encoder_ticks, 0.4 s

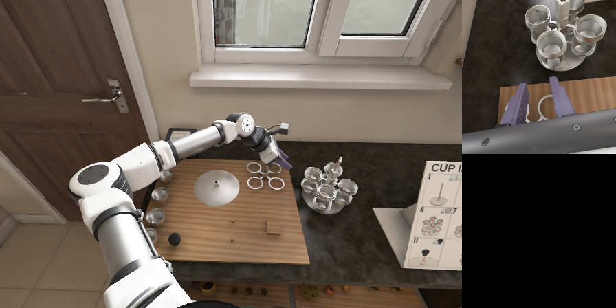R joints -30 86 92 99 67 51 41, 701 -330 125, -12 -69 -71, -98 18 0, 32. Torso joints 643. Base. Head -15 43. Camera 250 -22 640, 71 -19 -68, -26 -97 0
1707,3029,3100,3178,2809,2629,2514,32,643,0,0,2048,1876,2537

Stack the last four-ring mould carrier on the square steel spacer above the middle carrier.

1704,2963,3088,3043,2757,2738,2726,32,643,0,0,2048,1876,2537
